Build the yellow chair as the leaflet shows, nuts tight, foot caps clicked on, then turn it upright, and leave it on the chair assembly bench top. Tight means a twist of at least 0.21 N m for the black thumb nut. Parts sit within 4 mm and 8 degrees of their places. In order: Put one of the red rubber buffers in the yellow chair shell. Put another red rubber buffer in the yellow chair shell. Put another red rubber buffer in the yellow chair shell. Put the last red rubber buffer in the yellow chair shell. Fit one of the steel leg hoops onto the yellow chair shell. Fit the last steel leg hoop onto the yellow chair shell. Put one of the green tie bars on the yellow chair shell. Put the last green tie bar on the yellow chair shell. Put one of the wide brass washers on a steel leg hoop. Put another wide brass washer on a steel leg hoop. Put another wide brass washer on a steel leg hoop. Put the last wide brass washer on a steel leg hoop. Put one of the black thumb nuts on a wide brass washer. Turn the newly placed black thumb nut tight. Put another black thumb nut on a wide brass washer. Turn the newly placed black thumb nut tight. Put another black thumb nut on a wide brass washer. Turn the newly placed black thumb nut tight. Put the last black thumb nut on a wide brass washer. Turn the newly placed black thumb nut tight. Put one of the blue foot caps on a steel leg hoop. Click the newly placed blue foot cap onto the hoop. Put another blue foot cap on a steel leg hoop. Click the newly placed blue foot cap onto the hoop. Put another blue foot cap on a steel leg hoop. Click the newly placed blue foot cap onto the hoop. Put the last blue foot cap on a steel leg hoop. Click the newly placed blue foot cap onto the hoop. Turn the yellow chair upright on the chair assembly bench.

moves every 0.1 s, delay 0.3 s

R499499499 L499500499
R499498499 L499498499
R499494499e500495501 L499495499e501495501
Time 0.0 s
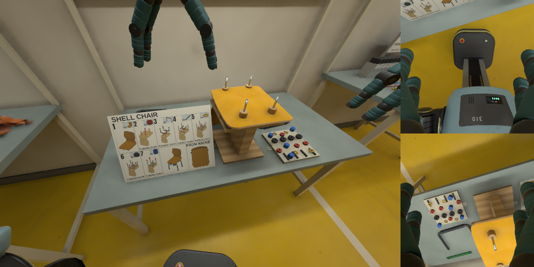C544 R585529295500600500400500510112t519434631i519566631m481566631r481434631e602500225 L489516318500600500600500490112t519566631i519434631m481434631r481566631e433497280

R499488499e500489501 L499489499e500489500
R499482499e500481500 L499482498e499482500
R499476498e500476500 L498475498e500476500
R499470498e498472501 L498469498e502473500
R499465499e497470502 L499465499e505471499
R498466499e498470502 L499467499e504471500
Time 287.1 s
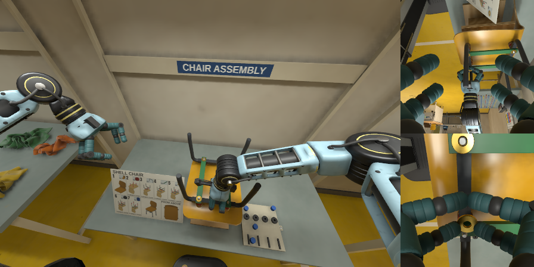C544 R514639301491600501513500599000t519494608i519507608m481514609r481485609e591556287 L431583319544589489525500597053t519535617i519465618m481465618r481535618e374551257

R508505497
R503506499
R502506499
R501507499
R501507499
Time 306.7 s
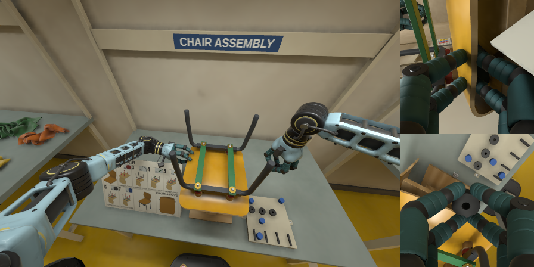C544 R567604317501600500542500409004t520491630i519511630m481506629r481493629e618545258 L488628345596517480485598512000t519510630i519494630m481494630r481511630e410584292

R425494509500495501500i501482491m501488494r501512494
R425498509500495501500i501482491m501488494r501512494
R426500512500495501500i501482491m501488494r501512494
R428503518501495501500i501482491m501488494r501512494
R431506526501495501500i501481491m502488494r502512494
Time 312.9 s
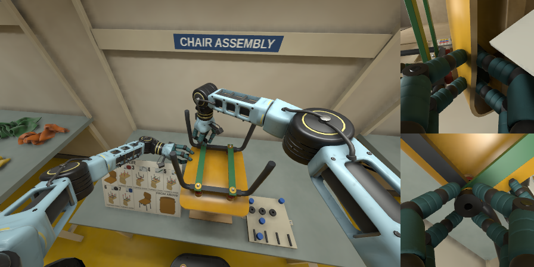C544 R504608352500600500424500435012t519485631i519513630m481513630r481487630e557547296 L488629345596517480485598512001t519510630i519493630m481494630r481511630e411584291

R501499498500481500500r500502500
R501499499500463500500m500498500
R501500499500448500500
R500500499500437500500
R500500499500432500500
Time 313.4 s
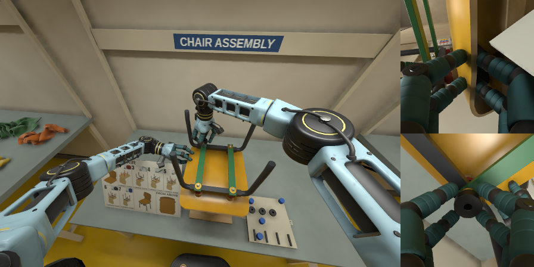C544 R504608352500600500429500430018t518483631i519518631m481518631r481483631e557547295 L488629345596517480485598512001t519510630i519493630m481494630r481511630e411584291

R500499498500430500500
R500499498500432500500t500506500i500494500m500494500r500505500
R500499498500442500500m500499500
R500499499500458500500r500505500
R500500499500482500500t500503498i500494497m500494497r500505498
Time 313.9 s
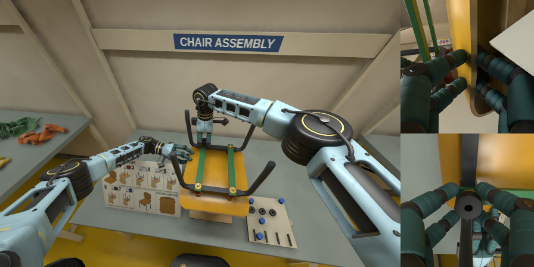C544 R504608352500600500501500400017t518483632i519517631m481517631r481483631e557548296 L488629345596517480485598512001t519510630i519493630m481494630r481511630e411584291

R500500499500506500500t500505497i500490495m500488495r500510495 L499499499t500473482m500534476r500460466
R501500498501531500500
R501499498501551500500t500505497i500489495m500487495r500512494e498496501
R501499498501563500500t500508496i500486493m500482492r500516492
R500498499500568500500t500509496i500484492m500481491r500519491
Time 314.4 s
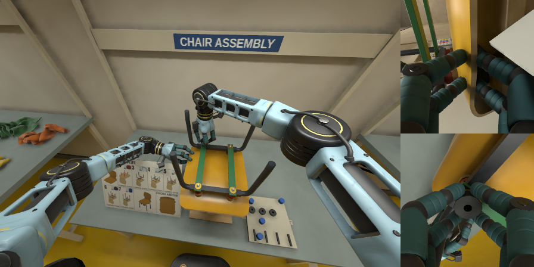C544 R504608352500600500549499413004t518491630i519511630m481513630r481487631e556548296 L488629345596517480485598512001t519510630i519493630m481494630r481511630e411584291

R500498499500570500500t500509496i500484492m500480490r500520490
R500498499500568500500t500507497i500489494m500485493r500515493
R500498499500558500500t500502499i500496498m500495498r500505498
R500498499500543500500t500498500i500501500m500501500r500498500
R500498499500518500500t500496500i500503500m500503500r500496500
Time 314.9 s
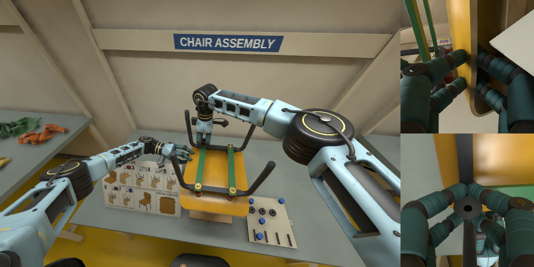C544 R504609352500600500473500404000t519493629i519507629m481510630r481489630e557547295 L488629345596517480485598512001t519510630i519493630m481494630r481511630e411584291

R500498499500494500500
R500499499500468500500
R500499499500449500500r500501500
R500499498500437500500
R500499498500432500500m500501500
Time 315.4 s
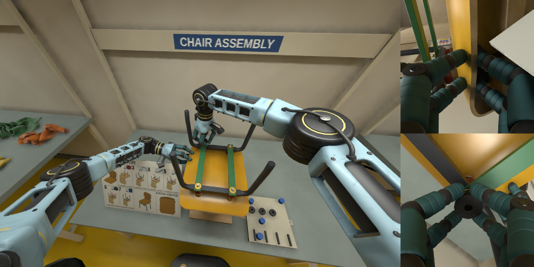C544 R504609352500600500428500430004t519490629i519510629m481513630r481486630e556546296 L488629345596517480485598512001t519510630i519493630m481494630r481511630e410584291

R501499498500430500500i500498499
R501499499500432500500t499500502i500498501m500498501r500503501
R501499499500442500500
R501500499500458500500t500501502
R501500499500482500500t500508497i500486494m500486494r500514494
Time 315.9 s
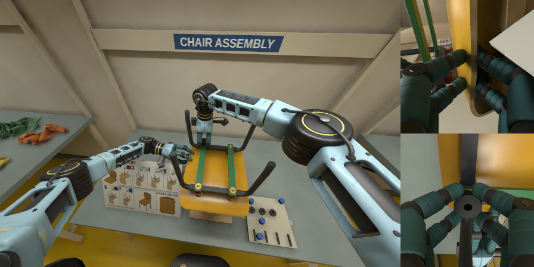C544 R504608352500600500501500400007t519489629i519512630m481513630r481486630e557547295 L488629345596517480485598512001t519510630i519493630m481494630r481511630e411584291

R501500499500506500500t500517491i500473485m500472485r500528484
R501500499501531500500t500517491i500473484m500472484r500528484
R501499499501551500500t500511495i500480489m500479489r500520489
R501499499501563500500t499507497i500485492m500484492r500516492
R501499499500569500500t499505498i500488494m500487494r500513494 Li500532478
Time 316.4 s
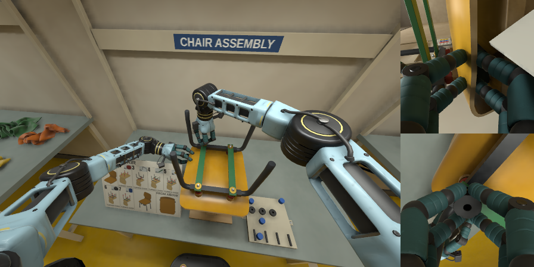C544 R504608352500600499549499413000t519493629i519507629m481509630r481492630e556548296 L488629345596517480485598512001t519510630i519493630m481494630r481511630e411584291

R501499499500571500500t499503499i500490496m500489495r500511495
R501499499500570500500t499503499i500491496m500490496r500510496
R501499499500560500500t499500500i500495498m500494498r500506498
R501499499500546500500t499494501i500503500m500502500r500498500
R501499499500528500500t499490502i500509501m500507501r500493501
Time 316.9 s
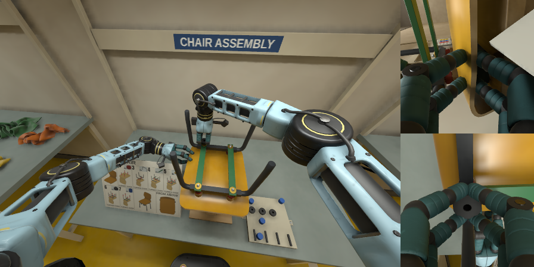C544 R504609352500600500474500403000t519494629i519507629m481509630r481492630e557548296 L488629345596517480485598512001t519510630i519493630m481494630r481511630e411584291

Rt499490502i500509502m500507501r500492501
R501499499500506500500t500492502i500509502m500507501r500491501
Rt500498500i500507501m500506500r500495500
Rm500504500r500499500
Ri500500499m500501500
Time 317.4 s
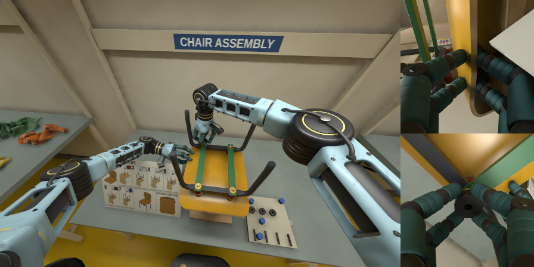C544 R504608352500600500425500434011t518485631i519513630m481513631r481487631e557547295 L488629345596517480485598512001t519510630i519493630m481494630r481511630e411584291

Ri500498500m500498500
R500500498i500498500
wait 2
R501499498500491500500
R501499498500481500500
R501499498500463500500
R500499498501448500500
